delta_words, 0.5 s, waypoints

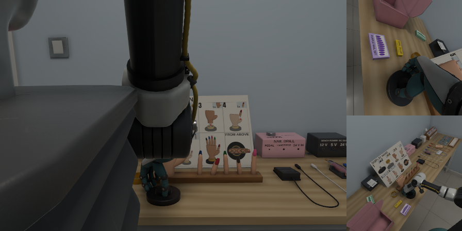R -61 360 725, 4 100 -2, -73 4 68, 58, tips 15 7 124, 21 77 125, 4 83 125, -12 80 121, -27 81 110. Base. Camera 387, 0 18 98, 100 2 0

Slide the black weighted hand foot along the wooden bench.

R left 2 up 20 away 3 tipaway 0 open 9t500494500i500508500m500506500r500508500l501504500 B500500500
